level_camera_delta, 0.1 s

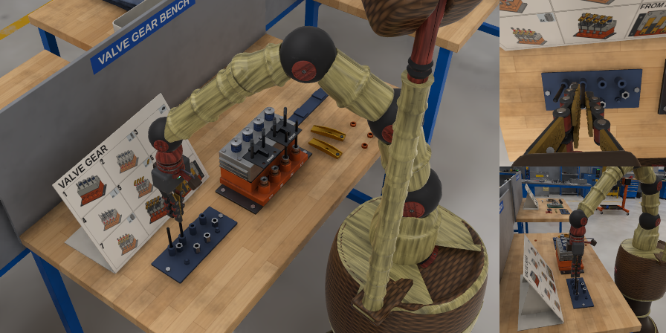R -219 1311 1098, -1 100 0, 59 1 81, 6. Base. Camera 1451, -2 72 69, 100 2 0

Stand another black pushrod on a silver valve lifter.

R517477505500500499494 B500500500
